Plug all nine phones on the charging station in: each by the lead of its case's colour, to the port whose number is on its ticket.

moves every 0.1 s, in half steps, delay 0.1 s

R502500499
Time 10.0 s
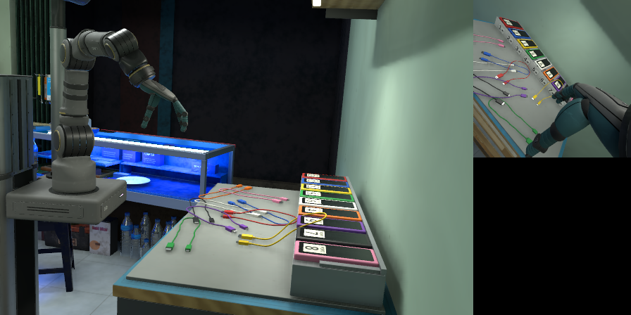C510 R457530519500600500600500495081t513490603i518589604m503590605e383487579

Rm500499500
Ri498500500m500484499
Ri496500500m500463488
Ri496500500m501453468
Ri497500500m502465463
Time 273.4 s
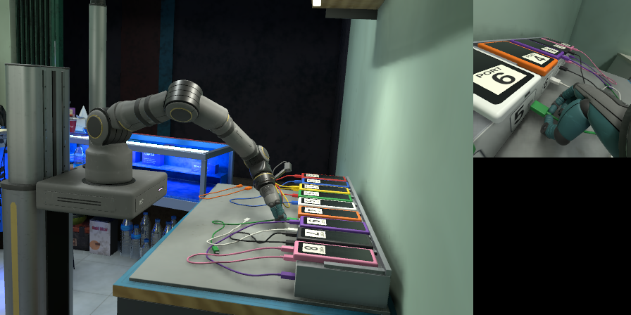C510 R541595541549587492483500401000t515530590i516544592m506537562e469515528

R514496498505510497500i503488493
R517496499507512497500t502511494m500500497
R521496497508512498500
R522498496508512498500m500500497
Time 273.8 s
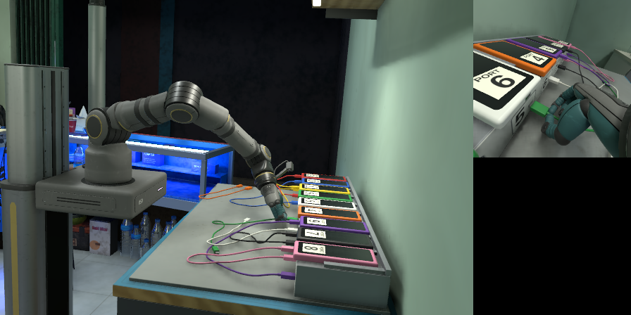C510 R541594541549587492478504403000t514531590i516543591m506537558e469515529

R524500495508514498500
R522500496508514498500m500500498
R525500497508512498500
R525498497505508497500t502510495m500500498
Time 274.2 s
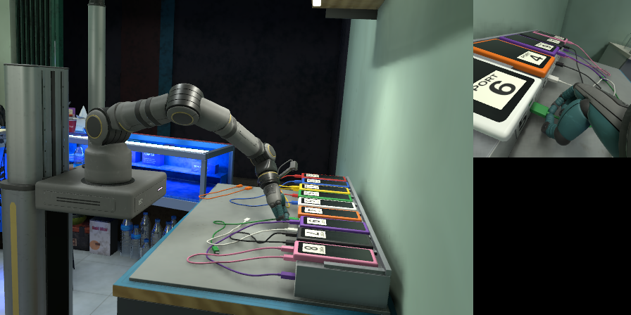C510 R542594540549587492470508405000t514531589i516543591m506537555e470517529

hold
hold
Rm500501499
hold
hold
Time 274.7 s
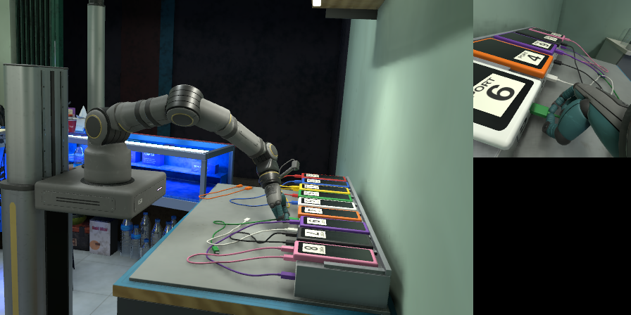C510 R542594540549587492467510406000t514532589i516544591m506538553e470517529

hold
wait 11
R512498501
R503498501t502506497i502492496m500499501
R501500502t501498499i500503499m500499504
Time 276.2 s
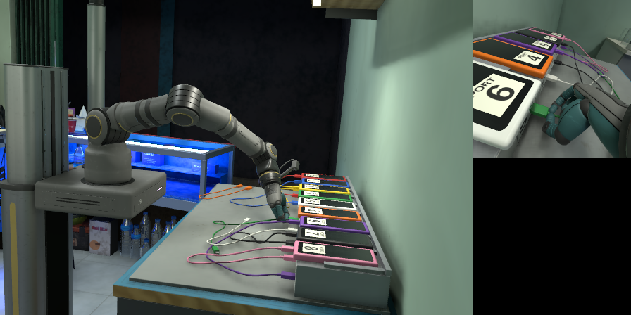C510 R542594540550586492468510406000t514532590i516544591m506538553e470517529

R499498503t501491501i499512501m500500505
R485488505t500489502i498513501m500500504
R469474506498498501500t501488503i499511501m499500505
R459458502498488501500t500494501i499504500
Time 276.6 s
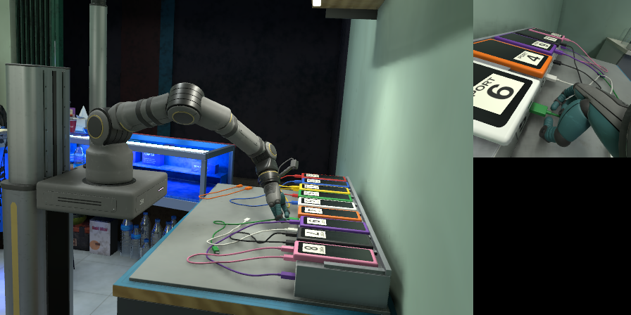C510 R540593541550586492468510406013t514522591i514557592m506537559e469514528

R456450496498474501500t500499500m500499503
R461446488498454501500t500501499e434436454
R465446481496438502500m500500501e418434448
R466452474496428500500
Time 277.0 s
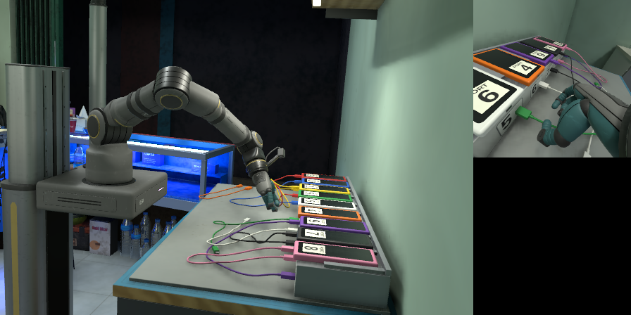C510 R533584540550586503491509401014t514521591i514558592m505536562e458503521

R462460467496426500500
R458472462495424498500
R453480458495424498500e381458464
R451490457495424498500e383470469
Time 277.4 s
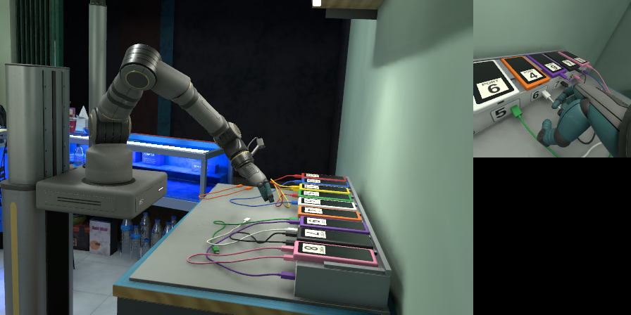C510 R526578535545586523537505407014t514521590i514558592m505537562e438493513

R451494457495426498500e389482475
R451498457496426497500e400486485
R453498456498426496500
R453500458498430496500
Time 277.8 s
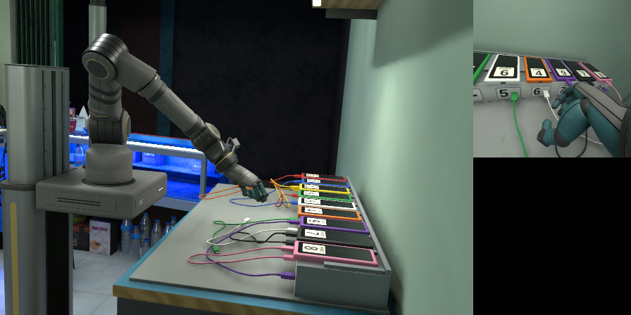C510 R517577528532587538574502433014t514521590i514558592m505537562e420490510

R456500459498438496500
R455500462501456497500
R456500463502474499500
R467500473
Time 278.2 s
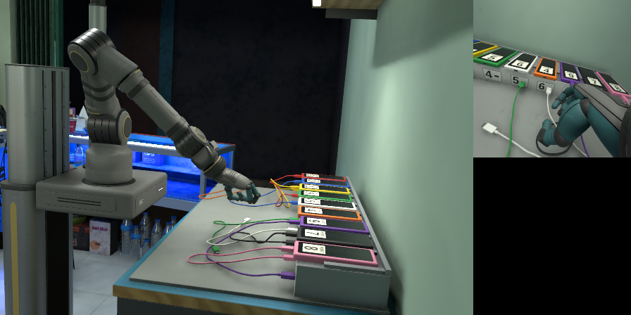C510 R508577520521587546591500459014t514521590i514558592m505537562e414487512

R485500487500496500500
hold
hold
hold
hold
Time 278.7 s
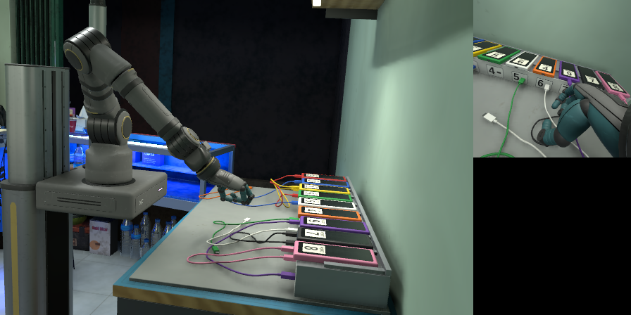C510 R506577519521587546591500459014t514521590i514558592m505537562e413487512

B500504500
B501517500
B501533500
B502546500
B502549500
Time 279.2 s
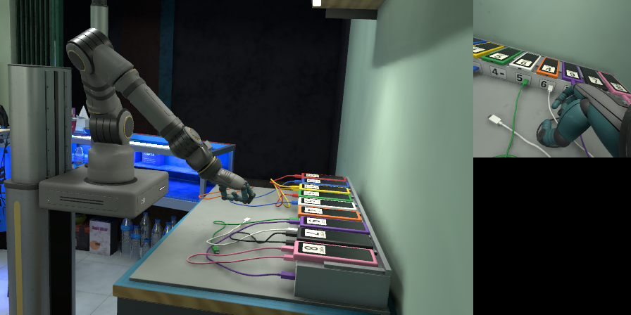C510 R508577527521586546591500459014t514521590i514558592m505537562e415487524

B502543501
B501529501
hold
hold
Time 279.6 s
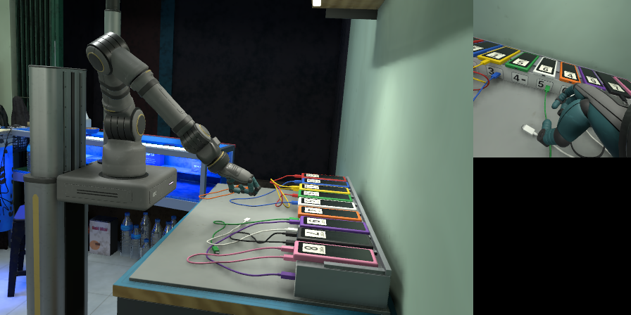C510 R512577544520587545591500460014t514521590i514558592m505537562e418487537

hold
hold
hold
hold
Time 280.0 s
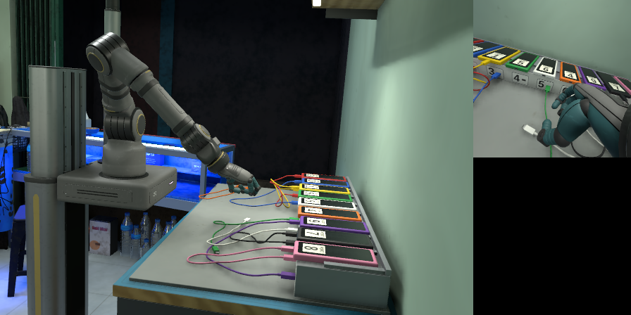C510 R512577543520587546591500460014t514521590i514558592m505537562e418487536

hold
R499528498t500501500
R499556498t500502499i500497499
R501576497t500502500i500498500
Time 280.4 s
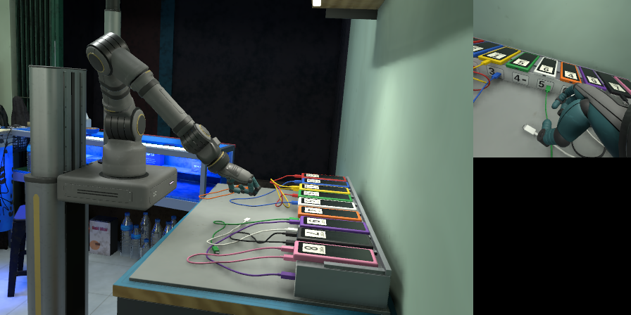C510 R512579543520587546591500460014t514521590i514558592m505537562e418491532

R501572497t500502500i500498500
R501548497t501505499i501496498m500500498
R500524500t500499500i500499500m501500500
Rt500499501m500500501
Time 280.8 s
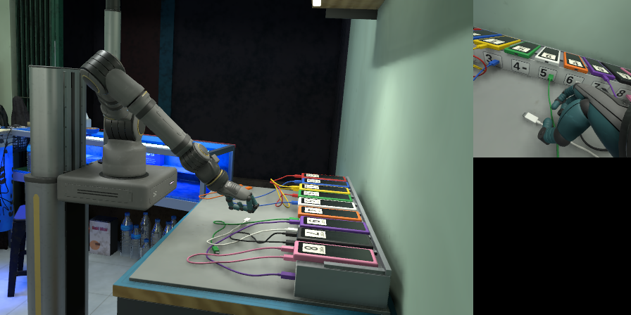C510 R512591542520586546591500460008t514525590i515554590m505537561e418501524

hold
Ri500501500
R502500504
R509514520
R517530536
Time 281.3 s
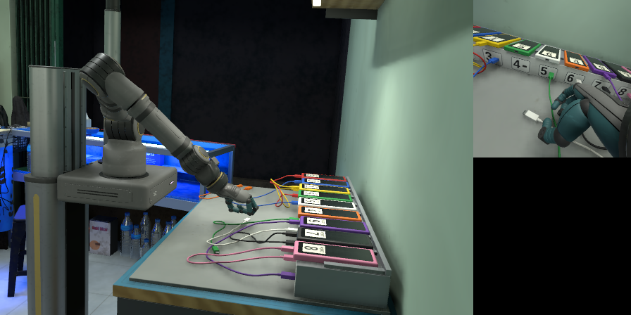C510 R512591543520587546591500460011t514523591i515556591m505537563e418502524

R517544536
R512544525
R506530513
hold
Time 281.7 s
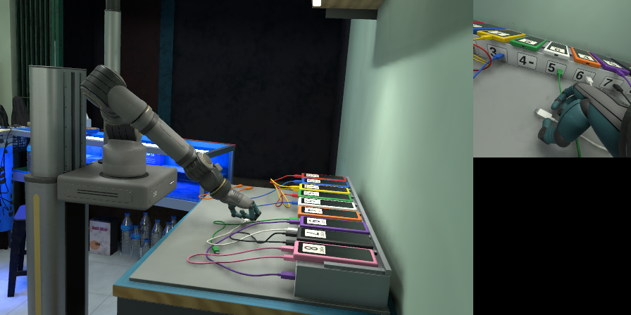C510 R514598548520586546592500460011t514523591i515556591m505537563e420511519

hold
hold
hold
hold
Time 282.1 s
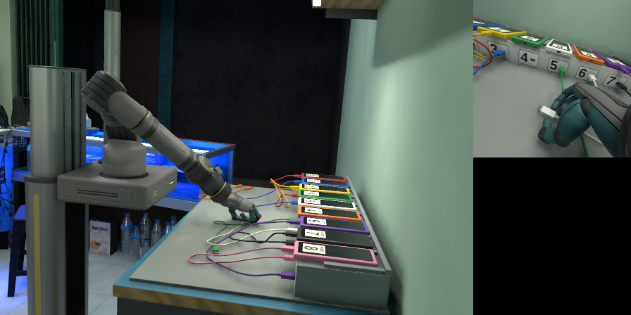C510 R514599549520587546591500460011t514523591i515556591m505537563e420512519

Rt500500499
Rt500504500i500497501
Rt500505500i500495501
hold
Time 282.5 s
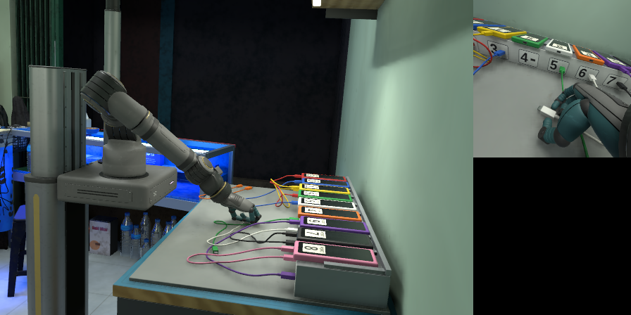C510 R514599549520587546591500460008t514525590i515555592m505537563e420512519

Ri501494500
Ri501494500
Rt500498500i500498499
Rt501501499i501496498m500500499
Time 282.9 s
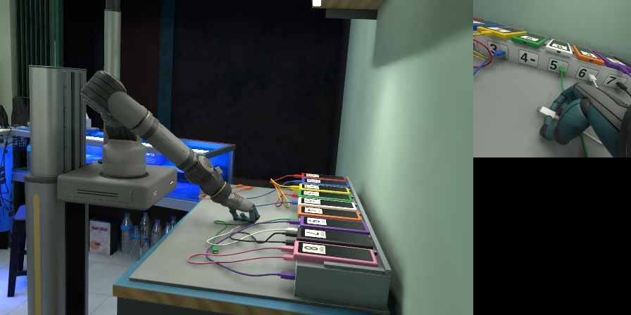C510 R514599549520587546591500460003t514527591i515549593m505537563e420512519

Rt501506497i501493496m500500497
R502494499500502500500t501508497i502492496
R504476498t500505498i501495497m500500497
R505456497500508500500t500503499i500496498m500500497
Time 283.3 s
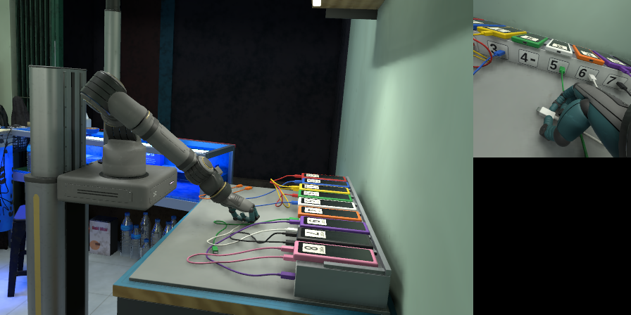C510 R514599549521587546591500459003t515527590i516548592m505537560e420510519

R510448498500524500500
R513448498500544500500m500500497e485488505
R517450499500562500500e492506497
R520450500500572500500e514510496
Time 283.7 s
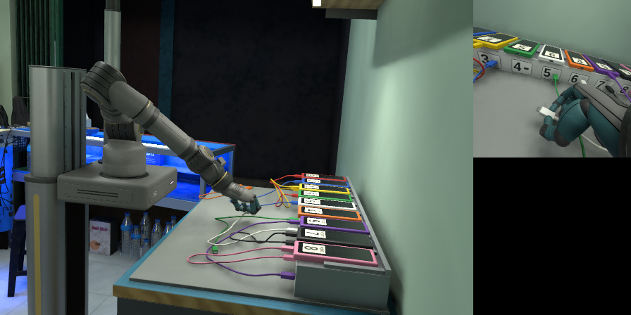C510 R516590548528587542583500444003t515527590i515548592m505537556e419506521

R525454501500578500500t500504498i501495498m500501499e544506499
R529462506498578501500t500505498m500501498e573502505
R537474507497578499500t501506498i501494497e601506512
R543486506497578499500t501507497i501493496m500500498e619514521
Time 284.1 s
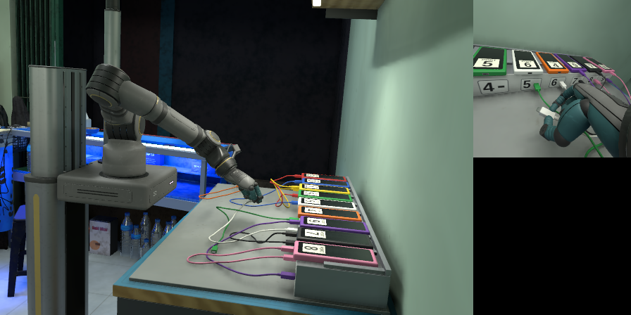C510 R521582548543587524549500413003t514527590i515548592m505538554e429507522

R546496505499578498500e627522531
R547502502500578500500t501508496i502492495e624530539
R547504500498572501500t501508497e611532543
R545504497498560501500e594534544
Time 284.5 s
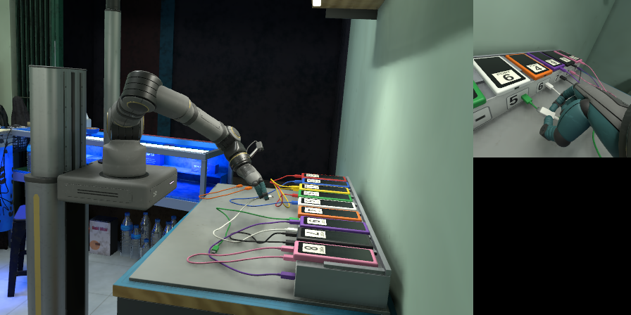C510 R529581548550586502503500400003t514527590i516548592m505538553e450512528

R548504495498540501500
R548504493
R534502493500508500500
R516500497t501507497i500492496
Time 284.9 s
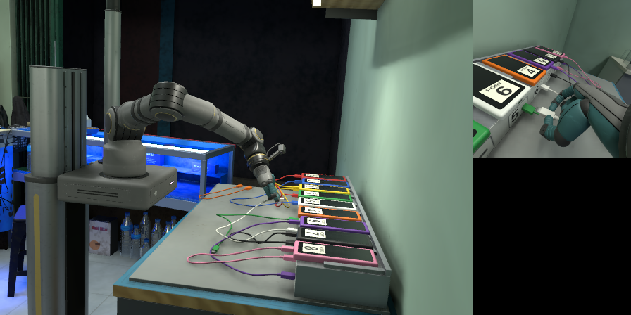C510 R537582547549587489480499402003t515527590i517548592m505538553e460516533

Rt501505498i500494497
Rt501503499i500496498
Rm500500501
R504500498498500501500
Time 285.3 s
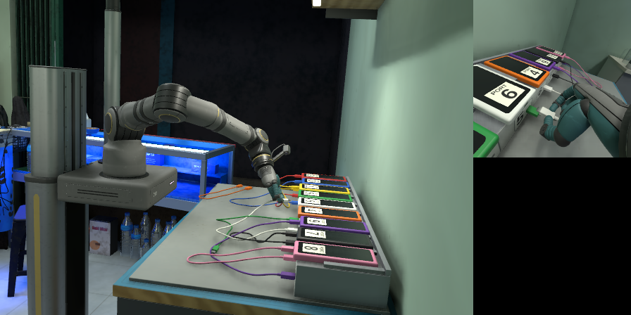C510 R539582547549587489480499402003t515527590i515548592m505538553e460516533

R512500497501502506500
R521500497502502513500
R525498497504502514500
R522498496502502510500
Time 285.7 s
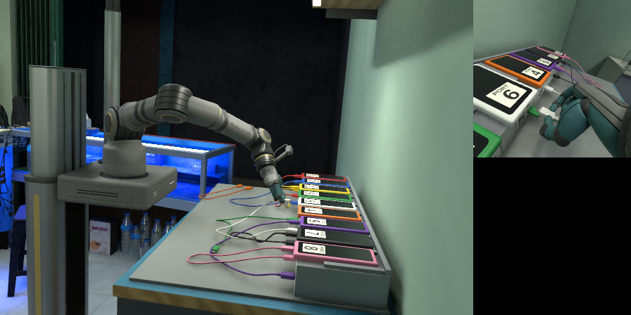C510 R541582546545589489479499402003t515527590i515548592m505537554e463517535

R516498497
R512500497
R510500498
R512500497
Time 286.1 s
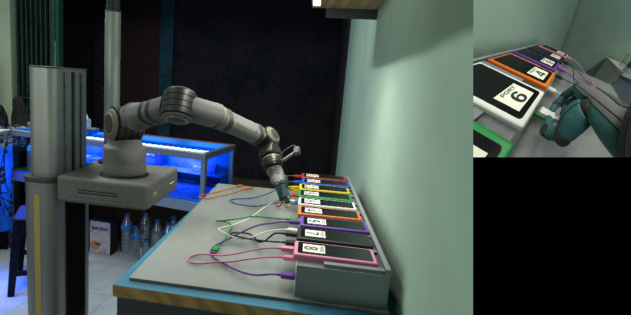C510 R544582546542590489478499402003t515527590i515548592m505537554e465518537

R513498498
R513498498
R513498498
R510500498
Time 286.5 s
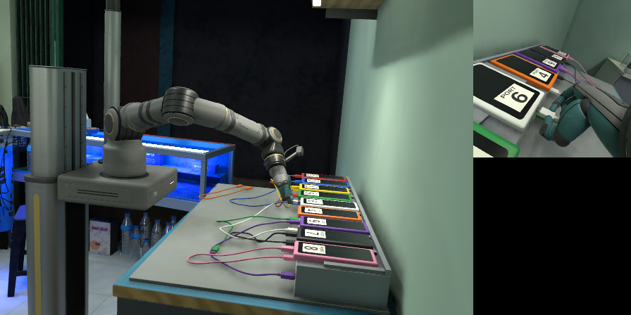C510 R546582545542590490478499402003t515527590i515548592m505537554e466518538

hold
R504500498m500500501
Rt501504499i501495497
Rt501505498i501494496m500500499
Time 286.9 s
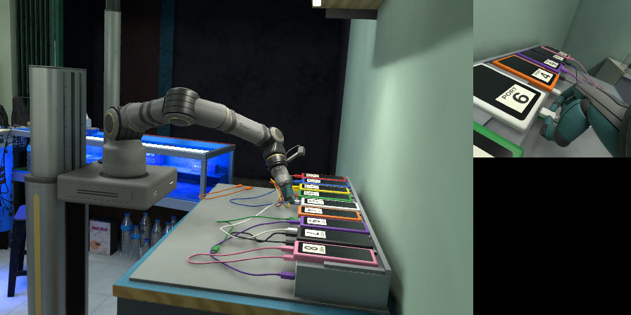C510 R546582545542590490478499402003t514527590i515548592m505537554e466518538

Rt501506498i501493496
Rt501510496i502490494
Rt503517491i504484489m500500501
R504498498498502501500t504522487i505480484m500500501
